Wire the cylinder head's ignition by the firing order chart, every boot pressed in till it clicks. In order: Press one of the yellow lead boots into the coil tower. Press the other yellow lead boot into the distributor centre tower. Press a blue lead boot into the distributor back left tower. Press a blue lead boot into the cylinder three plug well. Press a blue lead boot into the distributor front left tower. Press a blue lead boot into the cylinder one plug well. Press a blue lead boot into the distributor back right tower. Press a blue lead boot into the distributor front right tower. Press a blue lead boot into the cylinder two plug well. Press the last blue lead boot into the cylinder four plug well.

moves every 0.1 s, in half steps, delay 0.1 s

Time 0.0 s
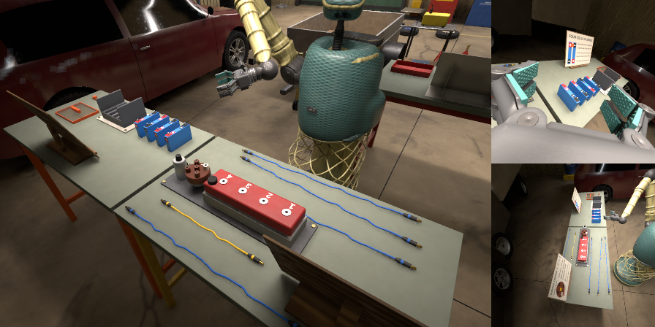C539 R468626538403523489487494599112e494536633

hold
R500496500
R500490500e500490500
R502482500e500480498
R502474498e498472498
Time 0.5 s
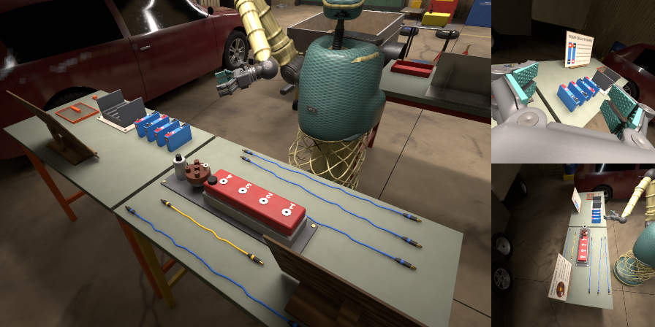C539 R467624538403523489488494599112e494536633

R500466498e498466498
R500458500e500458500
R502450500e503456504
R502446500e505456509
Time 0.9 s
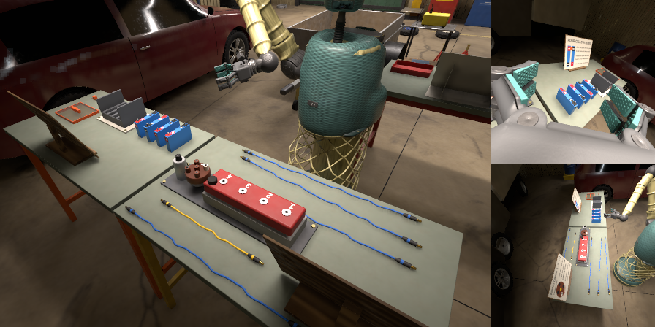C539 R467616538403523489488494599112e494528633

R500450500e503458506
R500458500e500460502
R500464498e498462496
R500462498e498460498
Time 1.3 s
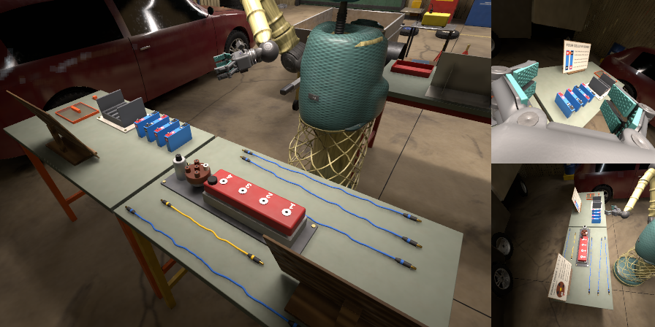C539 R468605538403523489488494599112e494519635

R502458500e500458500
R502460500e500458498
R500460500e500460500
R500460498e500460500
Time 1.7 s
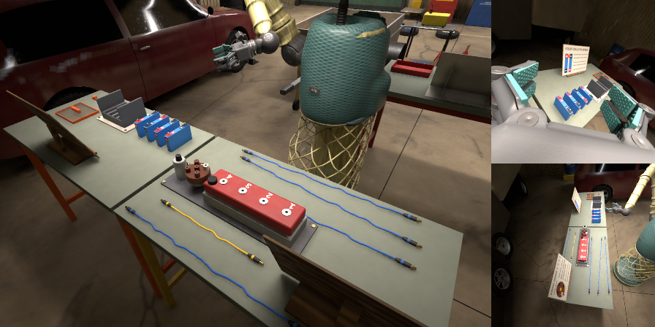C539 R468597538403523489487494599112e494510634

R500460500e500460498
R502458500e500460500
R502460500e500460500
R500460500e500460500
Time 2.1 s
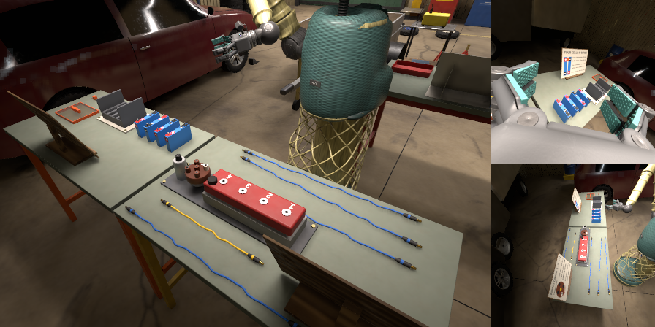C539 R468587538403523489487494599112e494501634

R500462498e498460498
R500460498e500460498
R500458500e500460500
R502458500e500458500
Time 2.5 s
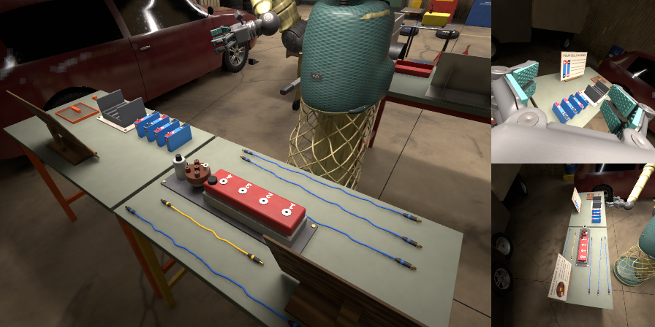C539 R467579538403523489488494599112e494492634

R502458500e500458500
R500458498e500458500
R500460498e500460498
R502462500e500460498
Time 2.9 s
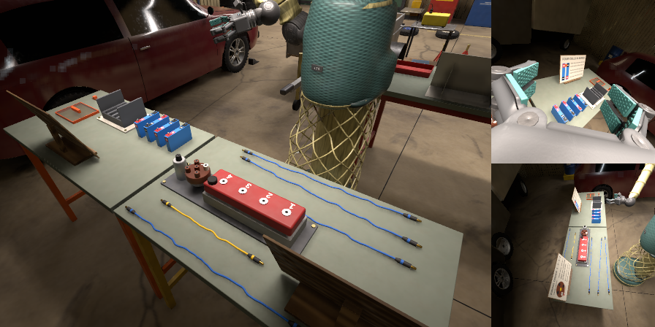C539 R467569538403523489487494599112e494483634

R502460500e500460500
R500460500e498460498
R500466500e497460494
R500476500e497466492
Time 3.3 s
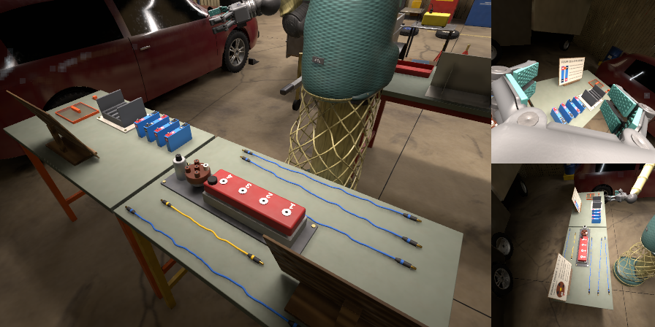C539 R468561538403523489488494599112e494474634

R500486498e499480494
R502492498e500494500
R502496500e500500502
hold
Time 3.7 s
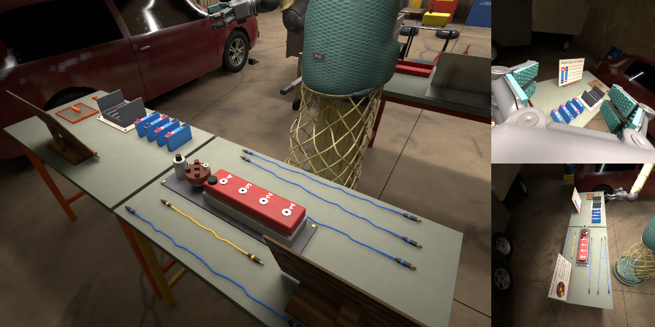C539 R468558538403523489487494599112e494469633

hold
hold
B500500503
B500500514
B500500530
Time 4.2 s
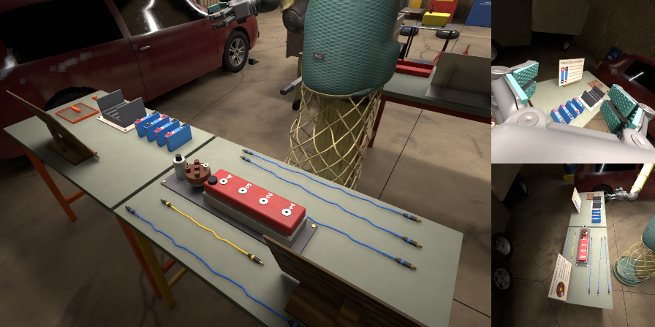C539 R468558537403523489487494599112e493469632

R501500494 B500500546
R503500492 B500500557
B500500564
R502498498 B500500567
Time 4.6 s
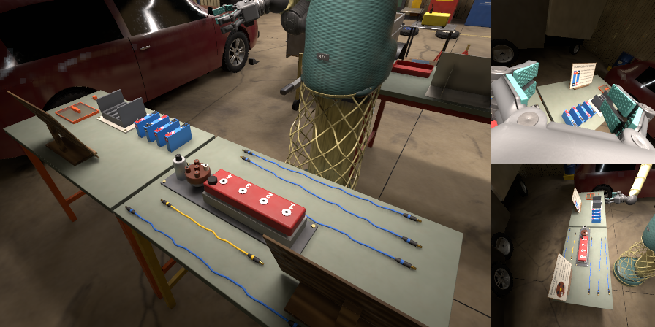C539 R477558519406523476475494597112e490469616

R502498500 B500500566
B500500559
B500500547
R500498502 B500500533
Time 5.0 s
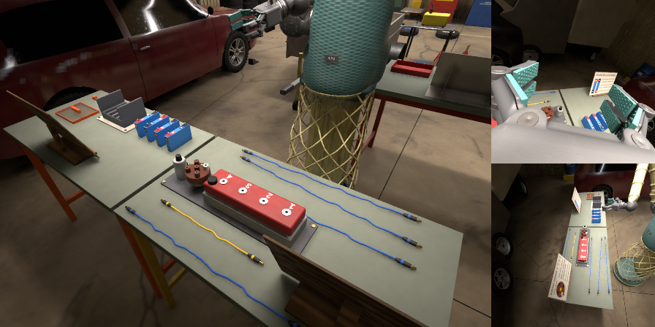C539 R496558493412523459456494590112e490469591

B500500517
R497498506
hold
hold
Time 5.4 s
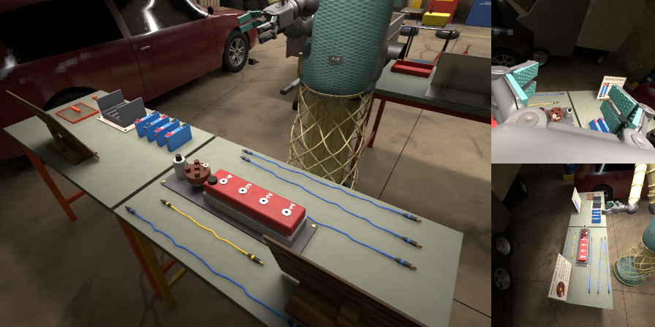C539 R503558486415523453451494587112e491469583

hold
R493502493504498500500
R477504487506494501500
R456508479512488501500e449530524
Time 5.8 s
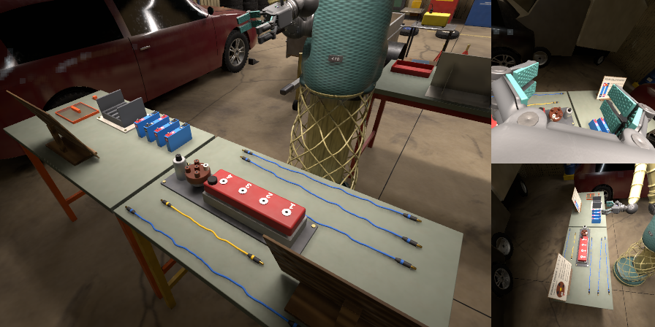C539 R502558485415524453450493586112e490469584

R439514468518482502500e412558532
R422524460522478503500e409564539
R413532453524476503497
R417536454526474503500
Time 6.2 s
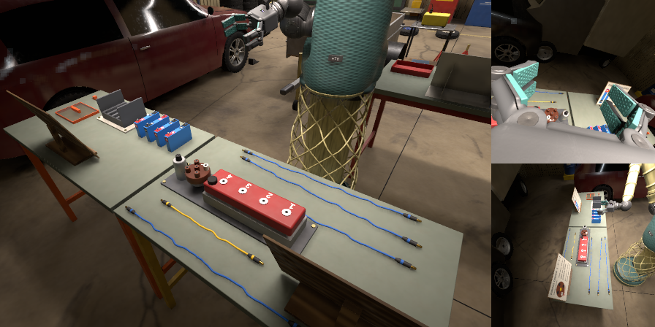C539 R489562479421529447441482579112e475479590

R423542454526474503489
R425550457526474503500
R422558458526474501489
R426566465526474501500
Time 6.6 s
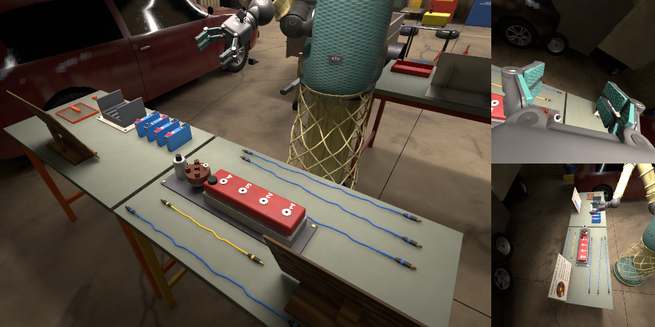C539 R471571468430538439428466561099e464488596

R433572468526474503490
R441578469526474503500
R449584470526474503490
R453588474526474503500
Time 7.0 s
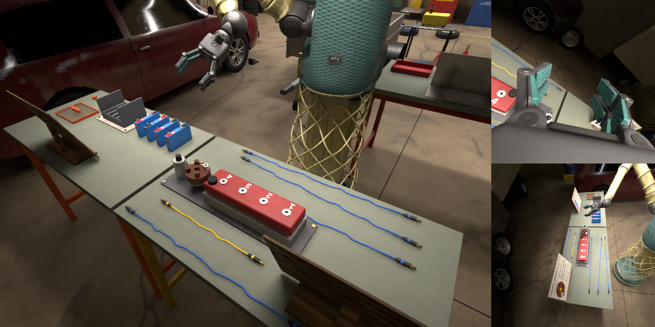C539 R456587461441550436420455539081e458496596

R456594479526474501490
R460596481526474501500
R464596482526474503490e505508442
R466598482526474503500e512506431
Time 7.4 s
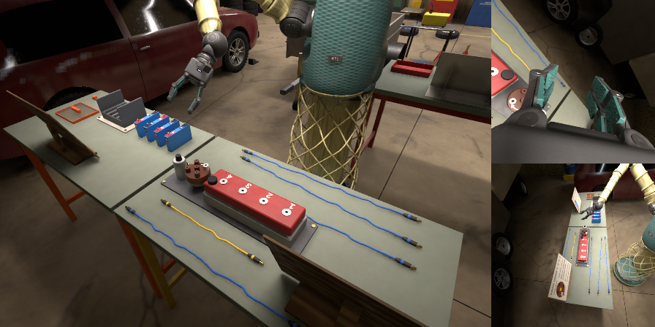C539 R445607455453561437416448513062e456500587

R468598484528474503491e515508425
R467598486528474503500e522508416
R467598486526476503500
R470598484526476503500
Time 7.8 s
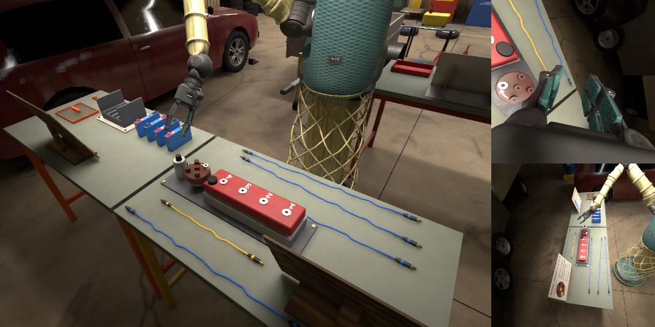C539 R437629452463572442417446485044e459502571

R470596484526476503500
R471596486526476503500
R473598487526476503500
R475598487528476503500
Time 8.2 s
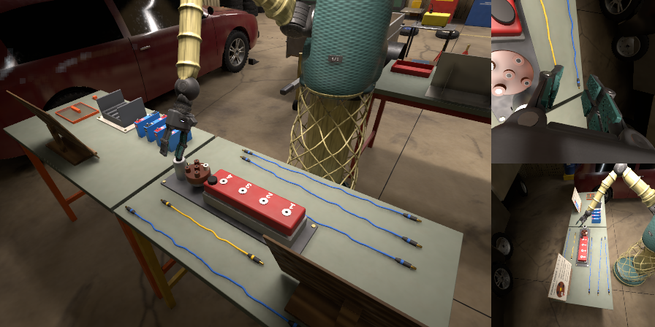C539 R430651448471582451424450460044e468507545

R477598487528476503500
R480596485526476505500
R480592485524478505500
R482582486520482504500
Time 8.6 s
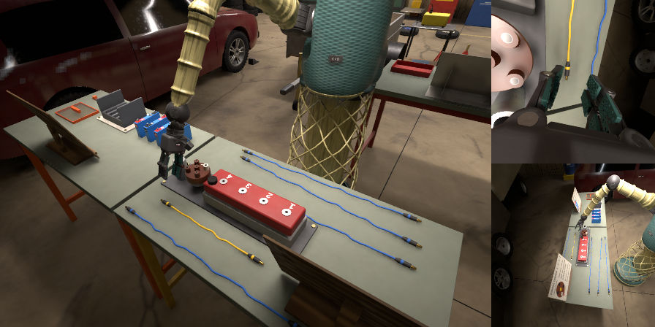C539 R425674445478591464435459437044e485522515

R486570486516486504500
R489550491510490501500
R493532493
R497516496
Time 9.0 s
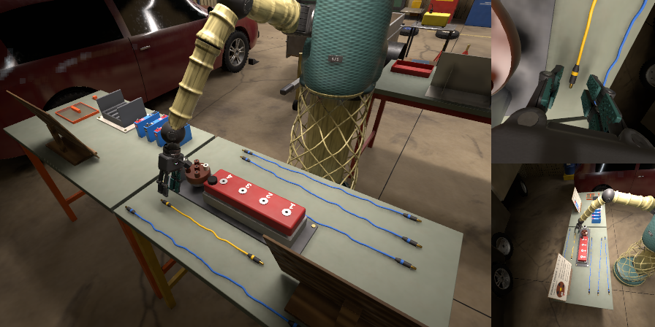C539 R421690442481594473443467425044e493540501

R500508500500500502500
hold
R502500500
hold
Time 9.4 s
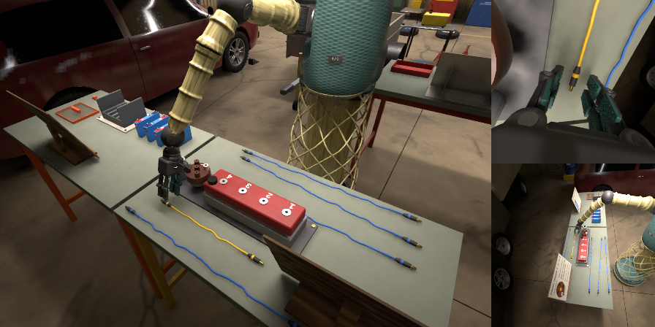C539 R421692442480594473444467424044e493543500

R498500502
hold
hold
hold
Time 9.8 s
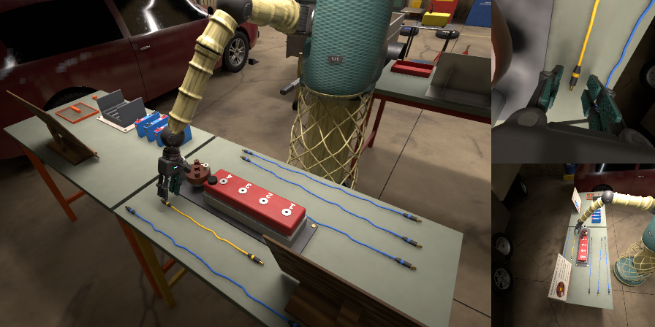C539 R420692442480594473444466424044e492543500

R502498498
R504496498
R504496498
hold
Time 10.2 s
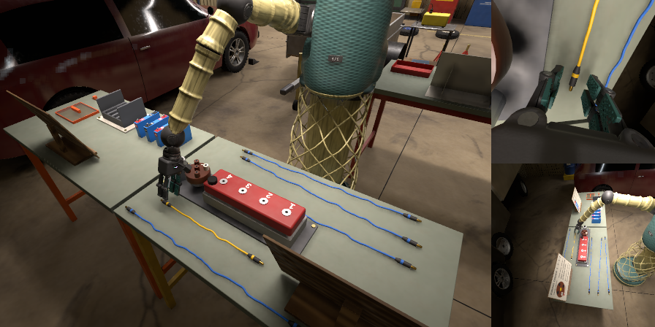C539 R421692442480594473444466424044e493543500

hold
hold
R500502498500500500496
R500506496
R501508494500500500493
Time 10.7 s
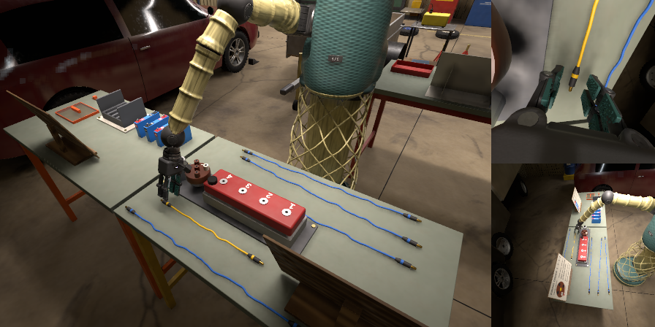C539 R421692441480594473444466424041e493543500

R501506494
R501506494500500500496
R500508496
R500510496500500500497
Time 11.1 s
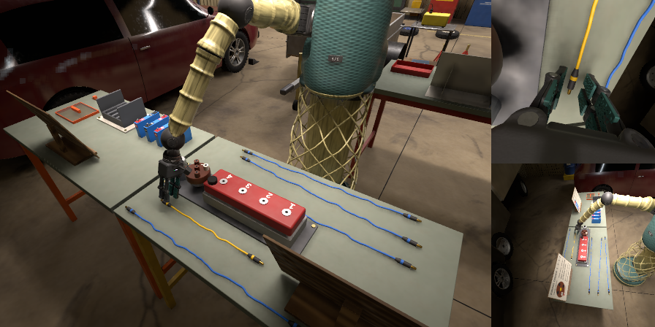C539 R421694440480594473444466424033e493545499

R500510496
R501508494500500500496
R499506494
R498506496
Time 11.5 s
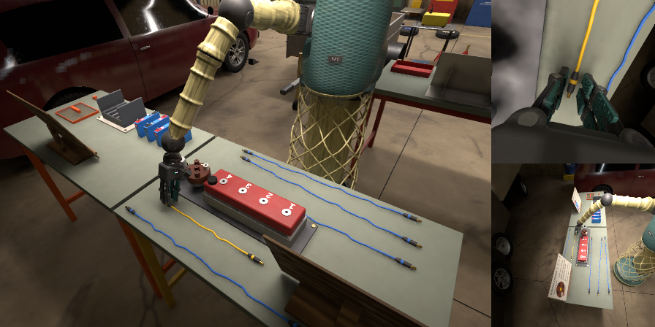C539 R421696439480594473444467424026e493548498

R500508496
R500510496
R498510498
R498508498
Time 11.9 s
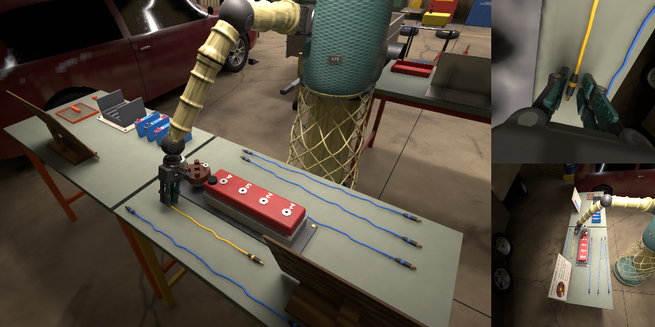C539 R420699438480594473444467424026e493550497

R498508498
R498508498
R498508498
R498508496
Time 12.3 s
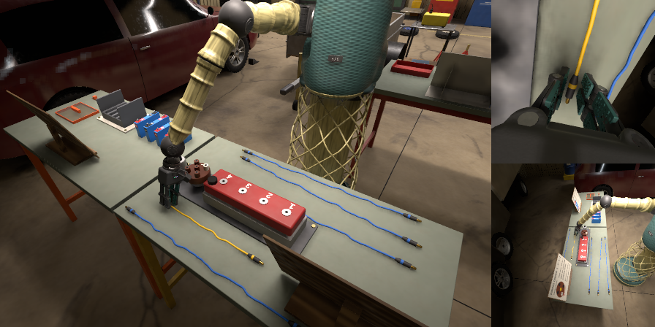C539 R420700438480594473444467424026e493552497

R500500500
hold
R500500500
hold
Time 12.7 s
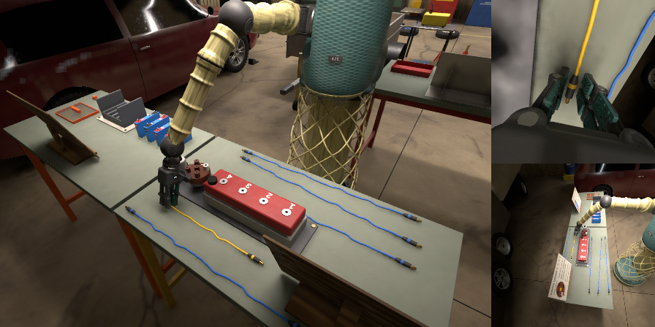C539 R420700438480594473444467424026e493552497

hold
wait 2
R502502500500500500475
hold
hold
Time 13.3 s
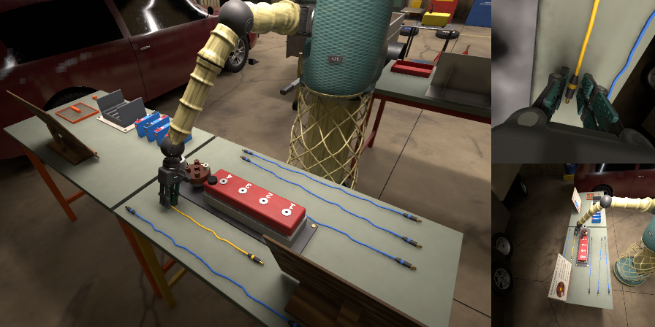C539 R420700438480594473444467424022e493552497

R500502500
R500500500
R500492500
R500480500
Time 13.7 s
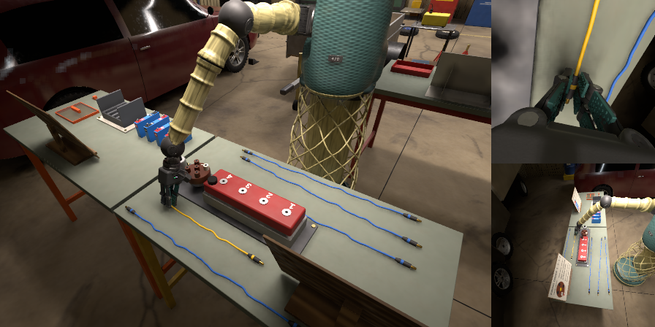C539 R420700438480594473444467424013e493552497

R500468500
R502462500
R502462500
R500466498
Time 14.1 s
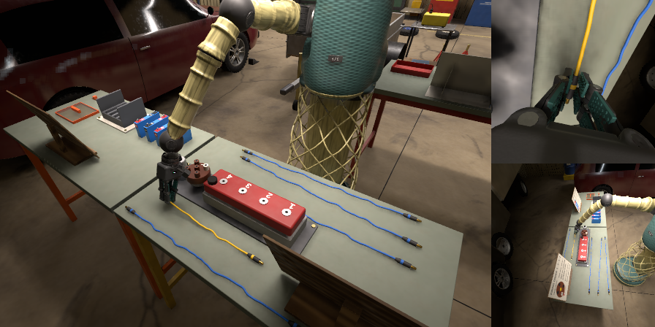C539 R420694438480594473444466424013e494548498

R500480500500500500500
R502496500
hold
hold
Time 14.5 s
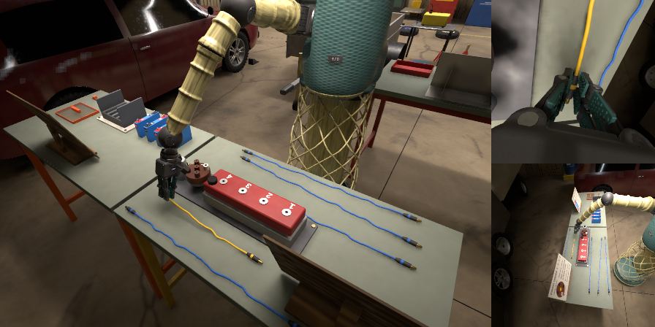C539 R420690438480594473444466424013e495544498

R502498500
hold
hold
R502498502
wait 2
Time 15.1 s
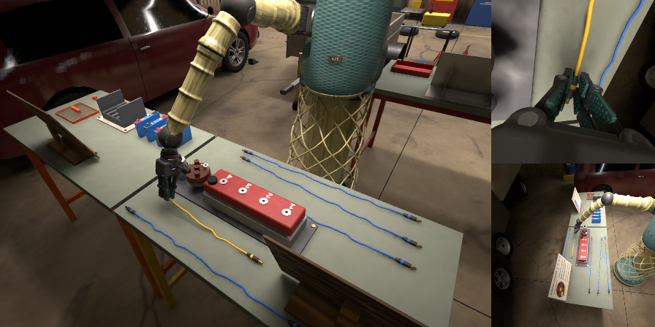C539 R420690438480594473444466424013e495544498

hold
R500494500498504500500
R500488500496508500500
R500480500492514499500
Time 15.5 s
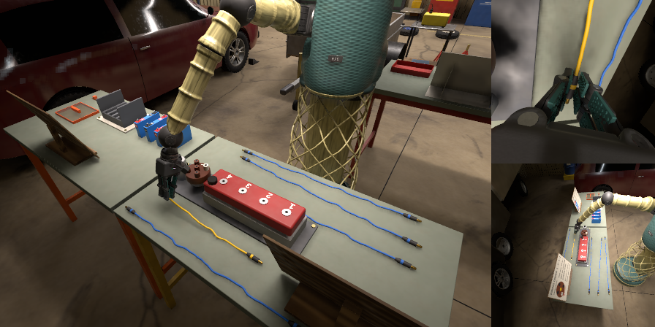C539 R420690438480594472442466426013e495544498

R502474502490522497500
R502470504488528497500
R500466502484532498500
R500466502484534498500
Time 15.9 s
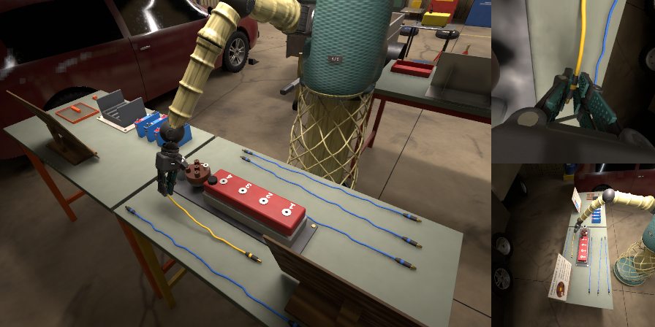C539 R420684438476592469430461441013e495538500

R502466504482534498500
R502466504482534498500
R502464504482532500500
R502464504482532500500
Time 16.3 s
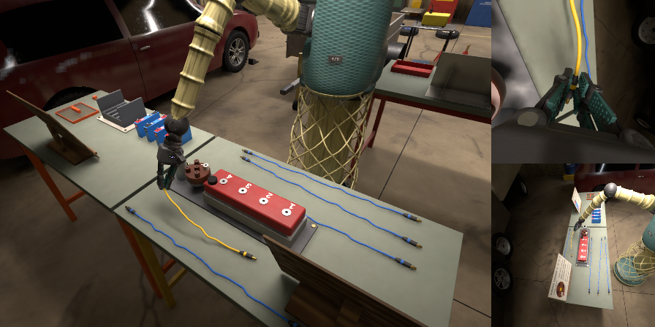C539 R420676439468588464417456467013e491529506

R501462506480532500500
R501462508480532502500
R501460508479530504500
R501458506477530503500
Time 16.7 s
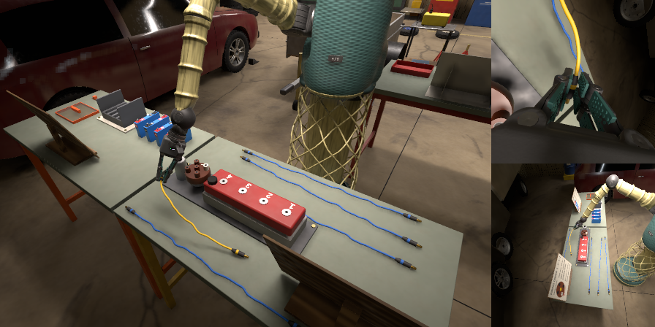C539 R420668440457582461412452495013e476522523

R503454504475530505500
R505452511475530507500
R504454517475528507500
R506454521475526509500
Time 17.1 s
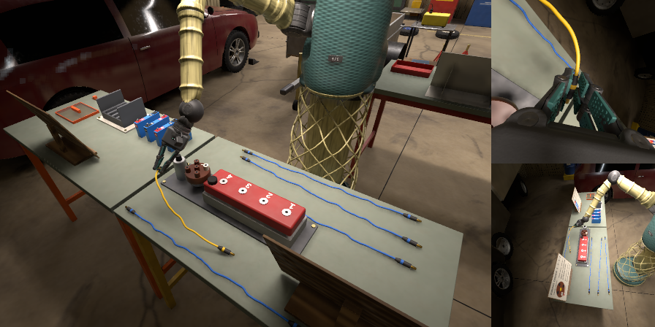C539 R420658442445572458417450524013e463522539

R507456525475526509500
R510460533472524511500
R513462540470522512500
R514466550470518512500e475508541
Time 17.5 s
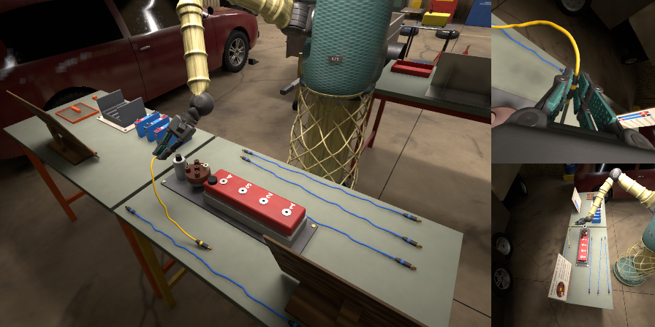C539 R422648449432559456427452549013e456522550

R517472557468514512500
R519478561466512512500
R521482563464508512500
R520490565464502512500
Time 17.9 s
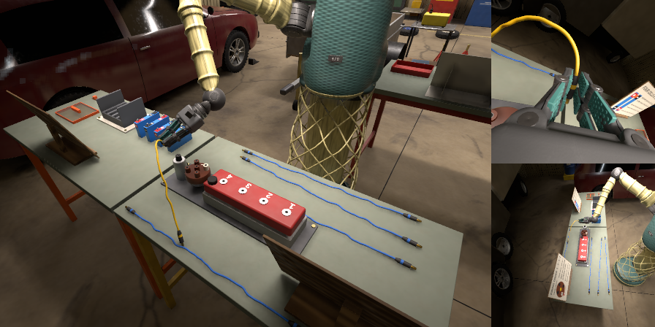C539 R426641461423542452437461567013e449524562

R522494567464496512500
R520500567465490510500e464544562
R521506563465486506500
R518516553468482502500
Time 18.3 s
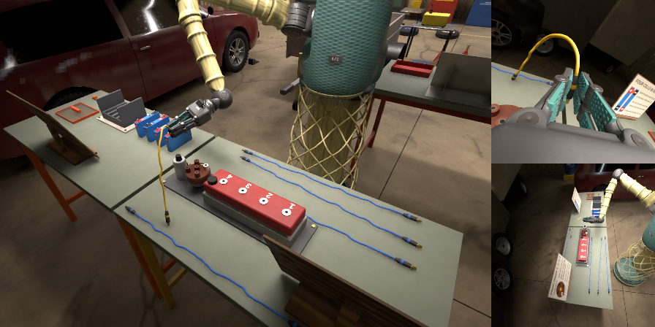C539 R430640475423522440436476573013e441533576

R513524542468480500500
R507536527470478500500
R501544512474476499500e481556522
R498546500482478498500
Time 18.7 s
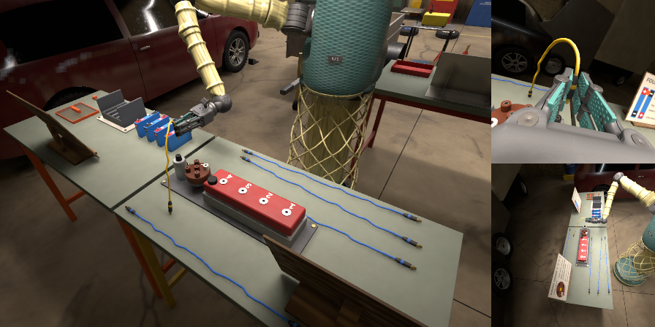C539 R432645483433506426426494567013e434545589

R497544494488484497500
R497534492494490499500
R497524494498496500500
R498518496
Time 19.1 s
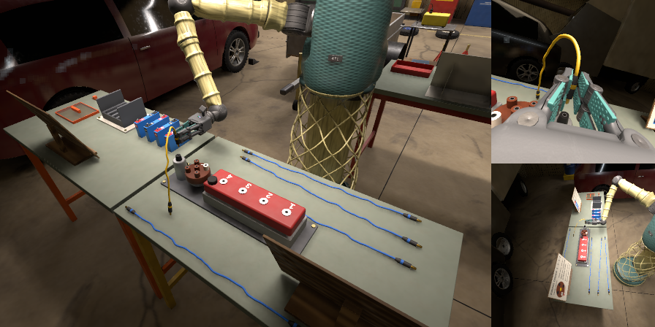C539 R431653481440500420420500560013e432553588

R498510496
hold
R500502498
hold
